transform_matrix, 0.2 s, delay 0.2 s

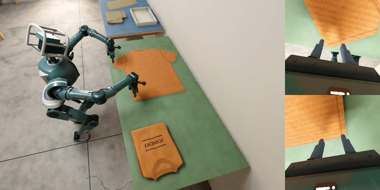R 590 -237 850, 1 0 -100, 0 -100 0, 49. L 477 241 844, 0 1 -100, -2 -100 -1, 49. Base. Camera 405 -1059 1943, 18 58 -80, 97 -26 3
right matrix: 1.000 0.002 0.010 0.590 0.002 -1.000 0.003 -0.237 0.010 -0.003 -1.000 0.850; gripper: 0.049
left matrix: 1.000 -0.022 -0.004 0.477 -0.022 -1.000 0.008 0.241 -0.004 -0.008 -1.000 0.844; gripper: 0.049
base: 0.000 0.000 0.000

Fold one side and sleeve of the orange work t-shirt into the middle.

right matrix: 1.000 0.000 0.010 0.589 0.000 -1.000 0.003 -0.238 0.010 -0.003 -1.000 0.843
left matrix: 1.000 -0.022 -0.004 0.477 -0.022 -1.000 0.008 0.241 -0.004 -0.008 -1.000 0.837
